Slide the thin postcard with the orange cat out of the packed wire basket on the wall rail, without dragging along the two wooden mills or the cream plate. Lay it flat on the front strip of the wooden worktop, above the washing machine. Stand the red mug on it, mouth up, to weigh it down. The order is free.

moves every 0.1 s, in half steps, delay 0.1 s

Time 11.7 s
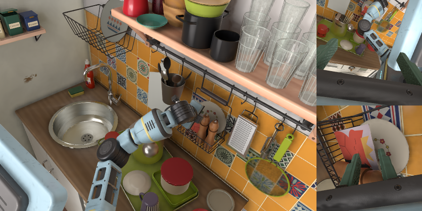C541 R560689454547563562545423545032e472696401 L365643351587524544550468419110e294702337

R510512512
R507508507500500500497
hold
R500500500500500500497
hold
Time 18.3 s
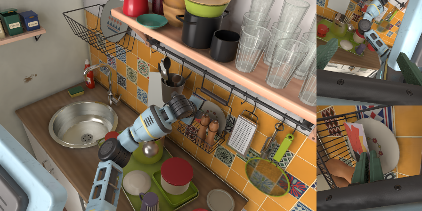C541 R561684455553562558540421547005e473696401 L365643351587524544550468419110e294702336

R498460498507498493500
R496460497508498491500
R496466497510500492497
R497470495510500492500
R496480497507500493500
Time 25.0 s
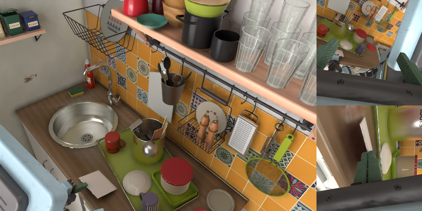C541 R435773413560542568528409531000e454782330 L365643351587524544550468419110e294702337

R502508502500500500540
R500510502500498500530
R500508500
R493504493
R487502485
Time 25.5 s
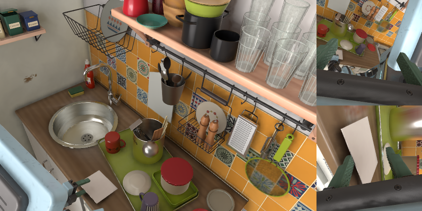C541 R436776414561542568528409531060e455783330 L365643351587524544550468419110e294702337

R480500478e500498502
R478498477e501498506
R481490484504502503500e498498512
R481480492509504508500e491498513
R483464505516506513500e483494515
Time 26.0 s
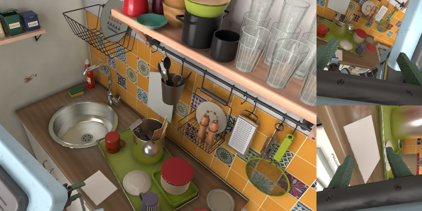C541 R431775409560542568529409530060e455782330 L365643351587524544550468419110e294702336

R485454515523508519500e478492518
R486456528526510522500e479490522
R489464536526510522500
R489470545526508522500
R490478549528508522500
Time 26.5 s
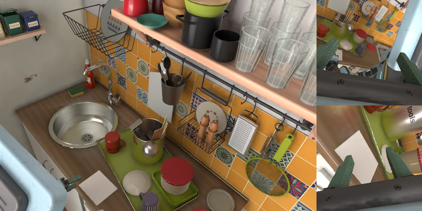C541 R426764414559538571546412508060e449780336 L365643351587524544550468419110e294702336

R491482553528510522500
R495484554526510522500
R500488553528508522500
R502492549529508520500
R507494548527510520500
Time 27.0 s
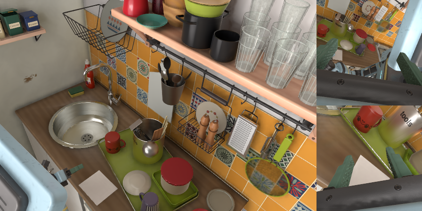C541 R425760429558531575563425481060e446777343 L365643351587524544550468419110e294702336

R511494547526510522500
R515498546528508522500
R517500546528508522500
R522502545526510522500
R522504543526510522500
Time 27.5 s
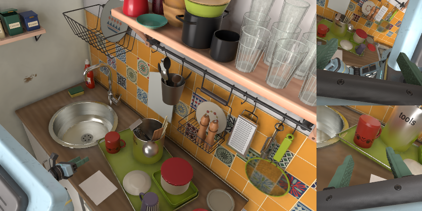C541 R428759442560522577574447458060e446775349 L365643351587524544550468419110e294702336

R526506544528508522500
R526506542528508522500
R528506542528510522500
R526506542526510522500
R525508540524508521500
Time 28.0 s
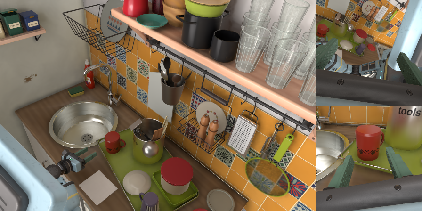C541 R434760453562516577577474442060e448773355 L365643351587524544550468419110e294702336

R522506535523506519500e511490525
R516504524516504511500
R509502514509504506500
R505502507505502505500
R500500502502500502500
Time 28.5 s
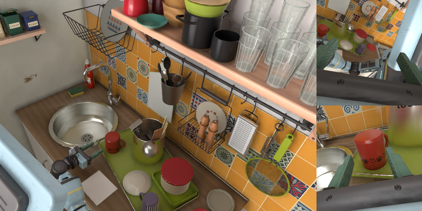C541 R440762462565510575575499434060e449770360 L365643351587524544550468419110e294702336

R500500498
hold
R502502500500500500540
R505506507500500500540
R513512517500500500540
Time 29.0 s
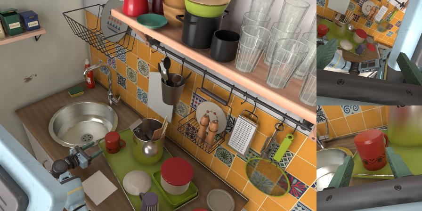C541 R441762462565510575575500434061e449770360 L365643351587524544550468419110e294702336

R523520529500500500535
R533528539
R535526542
R533522539
R529516536
